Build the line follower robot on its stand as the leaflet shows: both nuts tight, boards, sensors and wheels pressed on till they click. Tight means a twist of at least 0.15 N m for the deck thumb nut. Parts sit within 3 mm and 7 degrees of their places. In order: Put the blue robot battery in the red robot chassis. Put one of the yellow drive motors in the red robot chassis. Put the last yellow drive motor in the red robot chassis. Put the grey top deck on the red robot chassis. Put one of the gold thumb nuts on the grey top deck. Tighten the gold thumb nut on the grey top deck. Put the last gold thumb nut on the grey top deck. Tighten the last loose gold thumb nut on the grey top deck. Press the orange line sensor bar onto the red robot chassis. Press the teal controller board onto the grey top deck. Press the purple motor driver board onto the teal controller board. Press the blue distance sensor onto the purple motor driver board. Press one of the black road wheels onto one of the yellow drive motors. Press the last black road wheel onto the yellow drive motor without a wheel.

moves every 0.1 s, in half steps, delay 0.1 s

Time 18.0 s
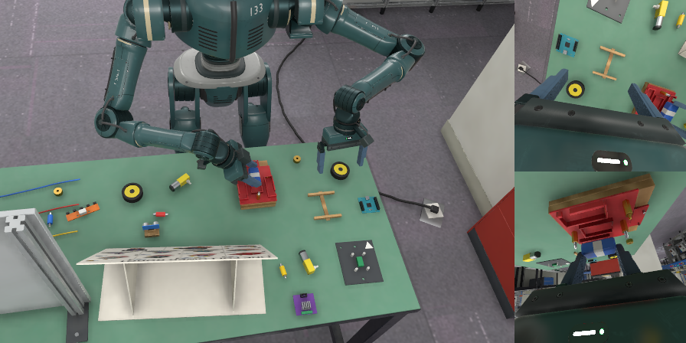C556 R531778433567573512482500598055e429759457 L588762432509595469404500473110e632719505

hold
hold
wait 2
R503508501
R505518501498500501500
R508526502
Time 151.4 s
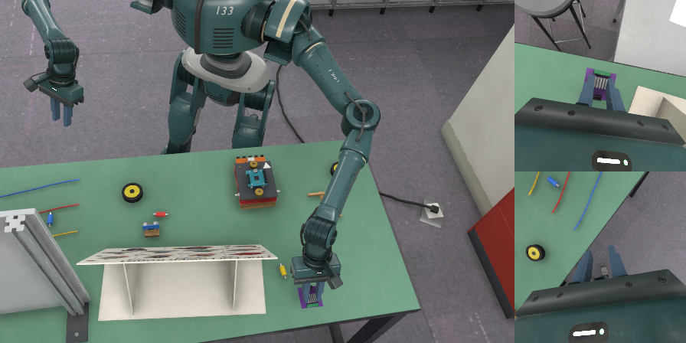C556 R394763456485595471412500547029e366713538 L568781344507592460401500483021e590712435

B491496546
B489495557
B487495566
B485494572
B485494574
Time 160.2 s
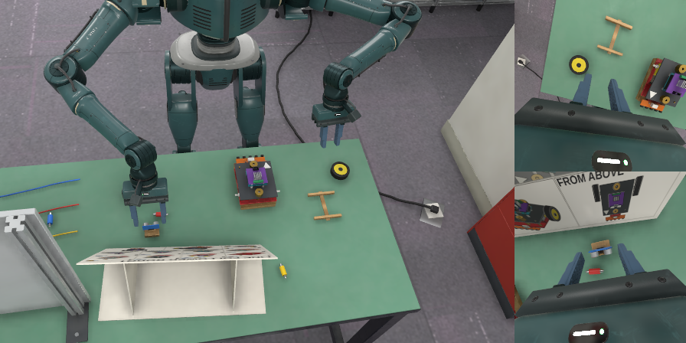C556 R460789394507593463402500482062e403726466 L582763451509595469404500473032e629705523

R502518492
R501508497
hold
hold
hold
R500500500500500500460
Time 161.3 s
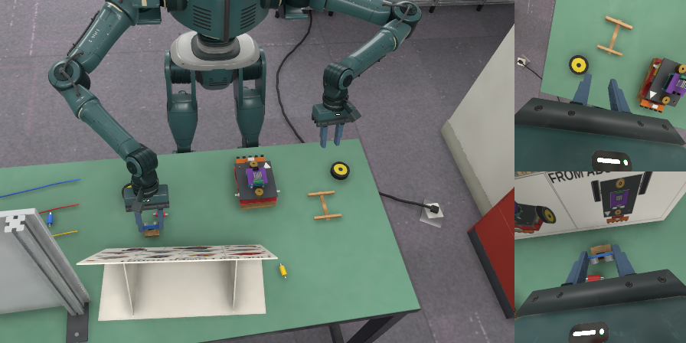C556 R460791392507593463402500482044e404728465 L582763451509595469404500474032e629705523

R500500500500500500490
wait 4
R500494500
R500486500
R504474502
R510464506
R528456516
R551450533502500499500e509480488
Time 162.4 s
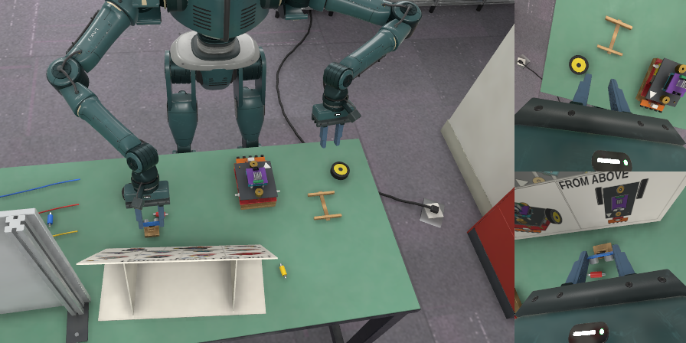C556 R462785393507593463402500482044e403725465 L582763451509595469404500474032e629705523

R577448550502500496500e518480483
R597448560505500493500
R604454565507498492500
R606456568507498492500
R609462569504498491500
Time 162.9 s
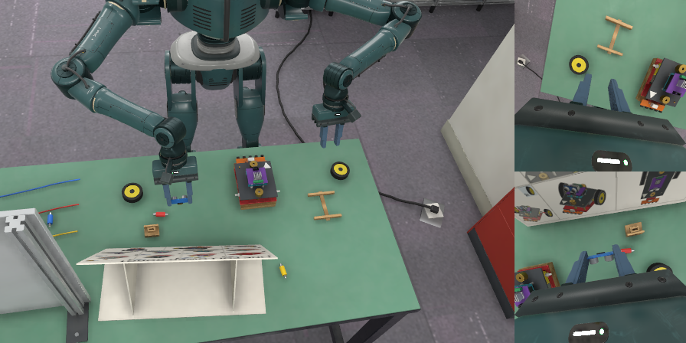C556 R485772408512593466402506481044e412722459 L582763451509595469404500473032e629705523

R609468569504498491500
R610478571505498493500
R609486569504500495500
R606498568499502503500
R595508561494502510500
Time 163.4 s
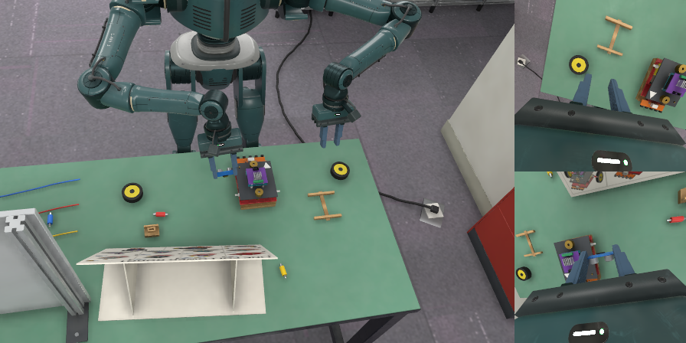C556 R515765427518594469403512481044e434723454 L582762451509595469404500473032e628705523

R573512548492502514500
R554512534490504515500
R529508518494502510500
R512504509498500504500
hold
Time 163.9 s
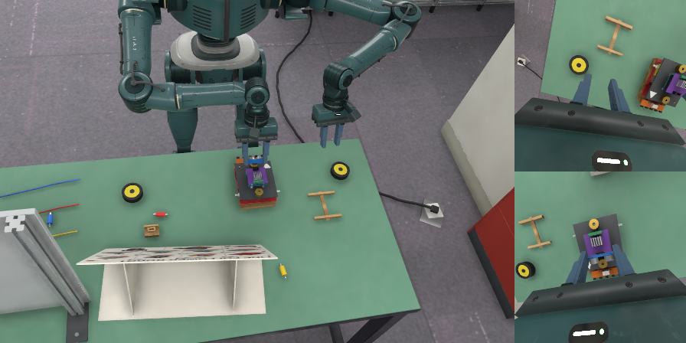C556 R530768436506593463401500483044e451723454 L582763451509595469404500473032e629705523

R500502500
hold
hold
hold
R501504502
R504510502
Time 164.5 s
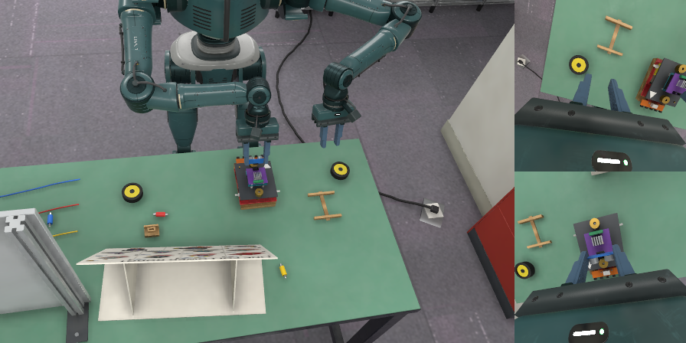C556 R530768437507593463401500483044e451723454 L582762451509595469404500474032e629705523

R505516504
R504518502
R503516501
R501514502
R500516500
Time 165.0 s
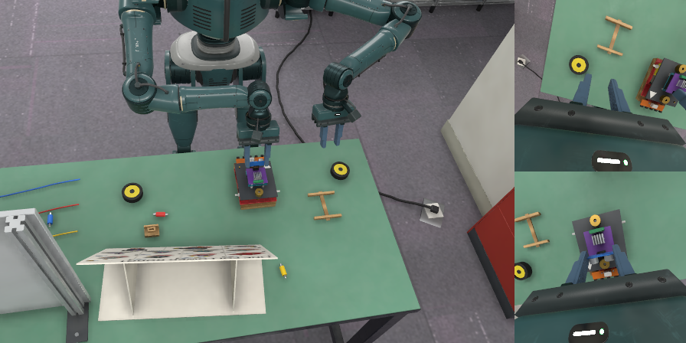C556 R531773437507593463401500483044e452725455 L582763451509595469404500473032e629705523

R500518500
R500512500503500501500
R500508500
hold
hold
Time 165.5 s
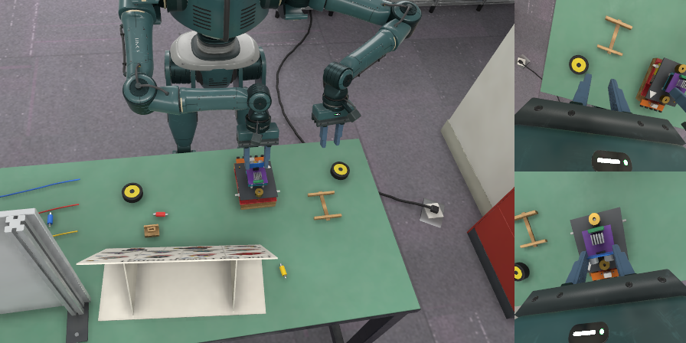C556 R531774437507593464401500483044e452726455 L582762451509595469404500473032e629705523

R500504500
R500502500500500500515
R500500500500500500511
hold
hold
hold
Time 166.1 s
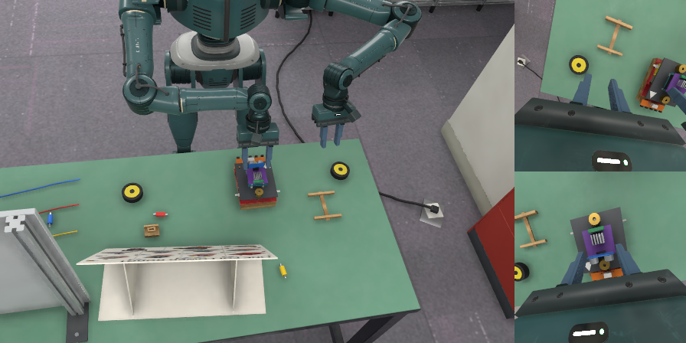C556 R531774437507593464401500483055e452726455 L582762451509595469404500474032e629705523

hold
R499492503 L503504501500514496540
R498480508 L506508503501532490540
R494464513502498499500 L510514506502556480540
R486456515502498496500 L513520506503574473532e503498514
R457460509507500489500 L514524508503588468500e507492521
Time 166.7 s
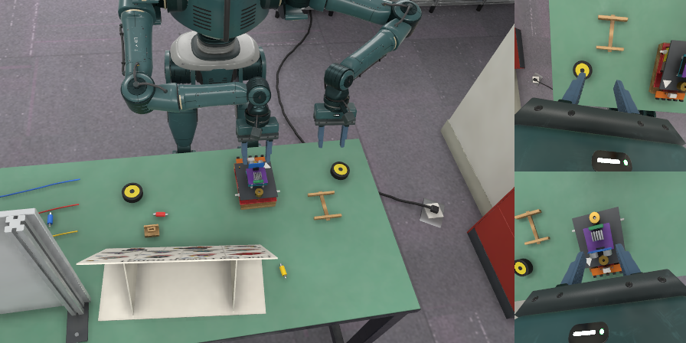C556 R529767440508593465402502482055e450724454 L584765452509594466402514511062e629705526

R428472500511500482500 L515524510504592467500
R397486490512500484500e368504507 L517524509505596465500
R376492481510502490500 L516522507506596462500
R365498478505504497500 L517524509505594460500
R363500477500506504500 L517526509505594460500
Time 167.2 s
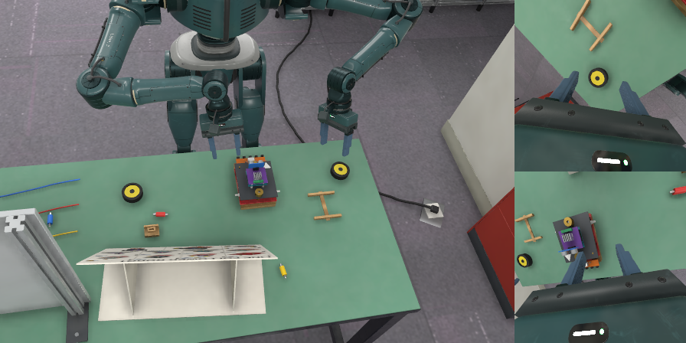C556 R501763437518594472402514484055e417723458 L589772454510592462454539580076e631705531

R362498476497506511500 L517524509505594460500
R363498475498506513500 L515524510505592460500
R362498476498506513500 L517524509506592458500
R364498476498506513500 L518526511506592458500
R380498479497506511500 L517524509505590456500
